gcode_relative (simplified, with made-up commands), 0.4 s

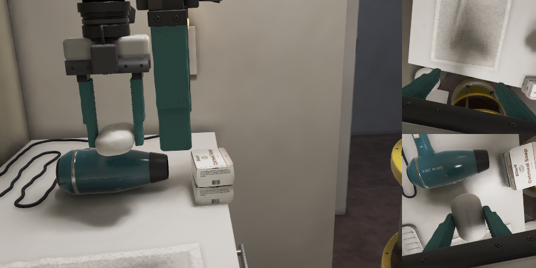R 739 10 130, 1 0 -100, -100 -3 -1, 55. L 639 226 214, 0 0 -100, 0 -100 0, 110. Camera 622 613 314, -1 -96 -29, -100 2 -4

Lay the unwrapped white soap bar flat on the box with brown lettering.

T1 G91 G1 X-64.5 Y-31.1 Z36.3 A0.1 B0.1 C2.5 S49.2
